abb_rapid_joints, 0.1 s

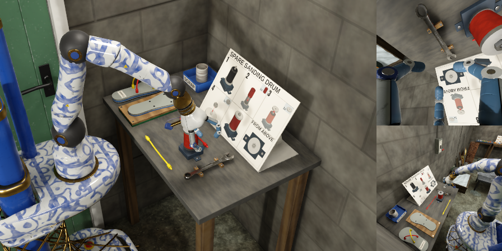R joints 49 8 21 120 -6 28 -54, 467 -226 151, 37 -20 -90, 82 53 22, 59, tips 0 -38 140, 33 18 139, -32 19 139. Torso joints 492. Base. Camera -240 -1244 1248, 41 65 -64, 85 -53 0
MoveAbsJ [49.0,7.6,21.3,119.6,-5.9,28.2,-54.4], vmax, fine, tool0;
g_MoveTo 59.0;
Set_thumb [0.0,-37.7,139.6];
Set_index [32.6,18.5,139.5];
Set_middle [-32.3,18.7,139.3];
Set_torso [492.3];
Set_base [0.0,0.0,0.0];

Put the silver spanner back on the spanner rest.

MoveAbsJ [51.1,-0.5,21.7,125.7,1.6,21.0,-61.3], vmax, fine, tool0;
g_MoveTo 60.0;
Set_thumb [0.0,-38.8,139.6];
Set_index [33.3,18.6,140.0];
Set_middle [-33.1,18.6,139.7];
Set_base [0.2,-0.1,0.0];
